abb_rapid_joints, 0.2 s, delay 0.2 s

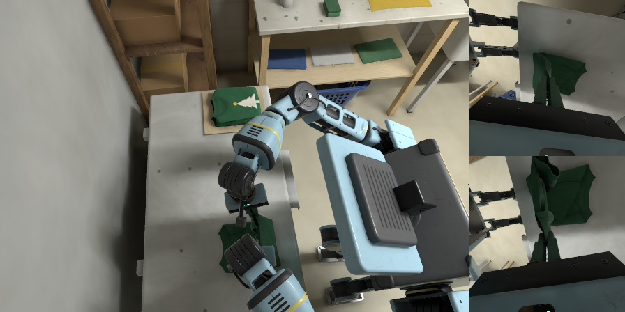R joints 158 19 -108 79 -44 93 -38, 512 -75 1015, -21 12 -97, 98 8 -20, 5. L joints 155 18 -102 78 132 -94 -34, 514 62 1015, -19 -12 -97, 98 -6 -19, 4. Torso joints 287. Base. Camera 571 228 1940, -2 -48 -88, -100 9 -3
T_ROB_R: MoveAbsJ [158.2,19.4,-107.8,78.8,-44.2,92.7,-38.4], vmax, fine, tool0;
T_ROB_R: g_MoveTo 4.7;
T_ROB_L: MoveAbsJ [155.0,18.4,-102.4,77.9,131.6,-94.2,-34.4], vmax, fine, tool0;
T_ROB_L: g_MoveTo 4.3;
Set_torso [287.2];
Set_base [0.0,0.0,0.0];

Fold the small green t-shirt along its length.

T_ROB_R: MoveAbsJ [156.0,29.2,-91.3,104.3,-57.3,90.3,-17.6], vmax, fine, tool0;
T_ROB_R: g_MoveTo 3.2;
T_ROB_L: MoveAbsJ [153.4,27.3,-88.1,103.2,120.4,-91.7,-15.0], vmax, fine, tool0;
T_ROB_L: g_MoveTo 2.6;
Set_base [0.2,0.0,0.0];
